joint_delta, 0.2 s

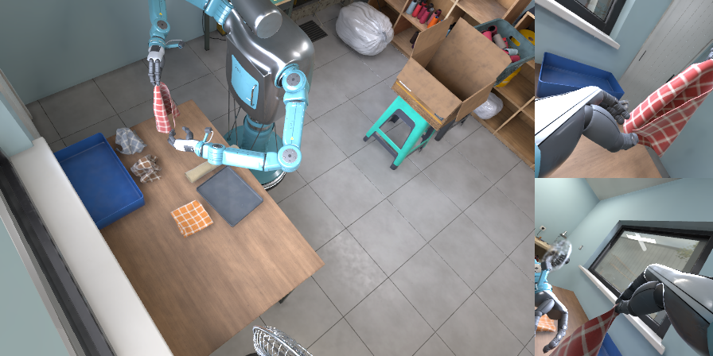R joints 133 52 -120 123 -5 -13 120, 526 -52 382, 39 60 -70, 52 48 71, 0, tips 12 42 125, 17 51 125, 3 50 125. L joints 71 51 -76 100 126 -24 26, 520 63 199, -29 -91 -30, -96 26 14, 30, tips 15 -25 124, 21 -69 125, 4 -70 125. Torso joints 256. Base. Camera 932 908 1505, -39 -31 -87, -78 61 13

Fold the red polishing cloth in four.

R474509524485483535500500t505523491i502486494m501494496 L512499490501494496517499t500500500i500500500m500500500 B500500500
